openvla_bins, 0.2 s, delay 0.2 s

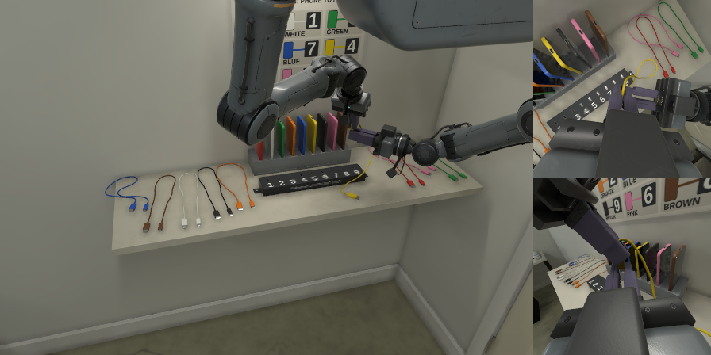R 258 -129 1193, -87 -28 40, 49 -48 73, 11. L 251 -159 1177, 24 48 85, 87 28 -40, 7. Base. Camera 1514, 1 -83 -56

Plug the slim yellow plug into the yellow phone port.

128 128 128 128 128 128 60 128 128 128 128 128 128 0 128 128 128
